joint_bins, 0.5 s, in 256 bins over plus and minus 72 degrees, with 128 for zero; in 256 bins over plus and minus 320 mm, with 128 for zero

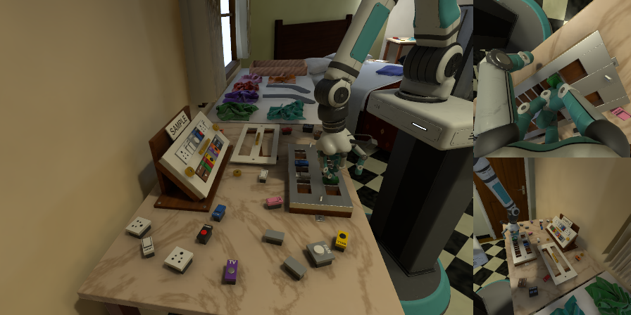R joints -16 22 130 11 37 26, 391 123 859, -19 7 -98, 93 -32 -20, 46, tips 0 -59 147, -20 7 91, 9 14 148, -10 13 148, 14 4 117. Torso joints 669. Base. Camera 779 683 1294, -13 -85 -51, -98 17 -5

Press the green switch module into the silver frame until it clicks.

128 136 126 129 123 126 75 128 128 128 128 128 128 128 128 128 128 128 128 128 128 128 128 128 128 128
